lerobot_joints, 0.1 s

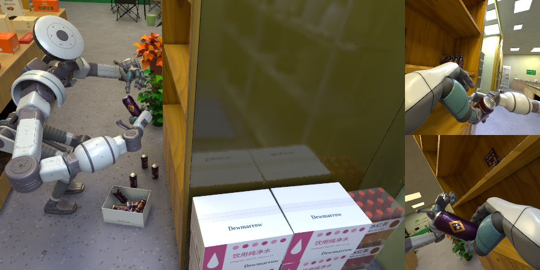R joints 74 75 -37 115 -16 46 155, 616 -201 875, -37 88 -30, 79 47 39, 51, tips 21 22 153, 29 93 155, 6 94 154. L joints 100 45 -48 135 66 -33 59, 583 -93 981, -10 -86 -50, -70 42 -58, 62, tips 21 -17 153, 30 -99 155, 6 -99 154. Torso joints 172. Base. Camera 804 -1531 1657, 11 82 -56, 99 -8 7
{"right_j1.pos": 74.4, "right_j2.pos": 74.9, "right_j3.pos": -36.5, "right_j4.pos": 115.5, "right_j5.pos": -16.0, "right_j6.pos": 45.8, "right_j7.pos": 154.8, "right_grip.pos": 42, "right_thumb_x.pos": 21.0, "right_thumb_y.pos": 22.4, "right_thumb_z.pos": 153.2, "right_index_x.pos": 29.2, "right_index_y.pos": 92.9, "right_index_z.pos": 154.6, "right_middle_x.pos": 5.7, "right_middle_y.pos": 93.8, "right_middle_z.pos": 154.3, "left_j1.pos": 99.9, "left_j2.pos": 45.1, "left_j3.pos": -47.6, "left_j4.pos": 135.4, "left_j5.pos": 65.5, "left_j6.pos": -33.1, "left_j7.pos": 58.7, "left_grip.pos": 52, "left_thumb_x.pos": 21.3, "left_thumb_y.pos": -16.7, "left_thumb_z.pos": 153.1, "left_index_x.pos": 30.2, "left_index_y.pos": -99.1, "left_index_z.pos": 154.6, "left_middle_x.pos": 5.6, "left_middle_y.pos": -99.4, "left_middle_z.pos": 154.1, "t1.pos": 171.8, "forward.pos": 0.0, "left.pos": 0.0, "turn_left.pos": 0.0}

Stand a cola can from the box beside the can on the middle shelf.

{"right_j1.pos": 74.4, "right_j2.pos": 75.0, "right_j3.pos": -36.5, "right_j4.pos": 115.5, "right_j5.pos": -15.9, "right_j6.pos": 45.8, "right_j7.pos": 154.8, "right_grip.pos": 30, "right_thumb_x.pos": 25.4, "right_thumb_y.pos": 53.4, "right_thumb_z.pos": 146.1, "right_index_x.pos": 29.0, "right_index_y.pos": 73.0, "right_index_z.pos": 150.3, "right_middle_x.pos": 6.1, "right_middle_y.pos": 83.8, "right_middle_z.pos": 152.1, "left_j1.pos": 99.8, "left_j2.pos": 45.0, "left_j3.pos": -47.8, "left_j4.pos": 135.4, "left_j5.pos": 65.5, "left_j6.pos": -32.8, "left_j7.pos": 58.2, "left_grip.pos": 53, "left_thumb_x.pos": 21.3, "left_thumb_y.pos": -14.8, "left_thumb_z.pos": 153.1, "left_index_x.pos": 30.2, "left_index_y.pos": -101.0, "left_index_z.pos": 154.6, "left_middle_x.pos": 5.6, "left_middle_y.pos": -101.3, "left_middle_z.pos": 154.1, "t1.pos": 171.9, "forward.pos": 0.1, "left.pos": 0.3, "turn_left.pos": 0.0}
